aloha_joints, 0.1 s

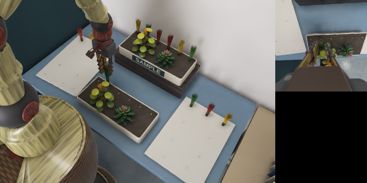R joints -10 5 53 98 0 24 10, 464 81 197, 0 0 -100, 1 -100 0, 26. Torso joints 377. Base. Camera -54 -436 1053, 48 32 -82, 58 -81 3
[-0.183, 0.084, 0.921, 1.714, -0.003, 0.421, 0.180, 0.20, 0.377, 0.000, 0.000, 0.000]

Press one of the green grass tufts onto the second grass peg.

[-0.183, 0.095, 0.926, 1.708, -0.003, 0.411, 0.180, 0.00, 0.377, 0.000, 0.000, 0.000]
